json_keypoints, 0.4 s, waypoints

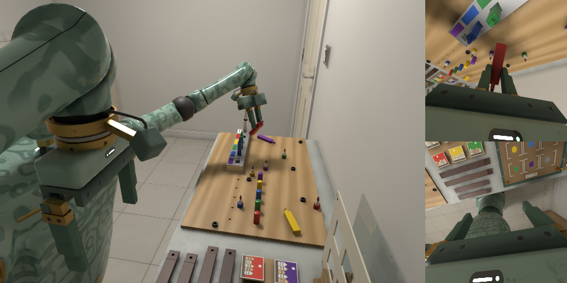R 378 -164 341, 0 0 -100, 0 -100 0, 110. L 520 634 170, 30 -31 -90, 73 69 0, 21. Base. Camera 572 -403 590, -20 88 -43, 98 22 -1
{"right": {"points": [377.8, -164.3, 461.3, 377.6, -99.3, 341.3, 377.6, -229.3, 341.2]}, "left": {"points": [484.5, 671.6, 278.2, 534.9, 648.3, 169.8, 504.9, 619.9, 169.9]}, "base": [0.0, 0.0, 0.000]}

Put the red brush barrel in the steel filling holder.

{"right": {"points": [377.6, -164.6, 461.2, 377.5, -99.6, 341.2, 377.5, -229.6, 341.2]}, "left": {"points": [438.9, 713.3, 273.2, 510.2, 690.3, 177.5, 489.4, 658.0, 177.5]}, "base": [0.2, -0.4, 0.000]}
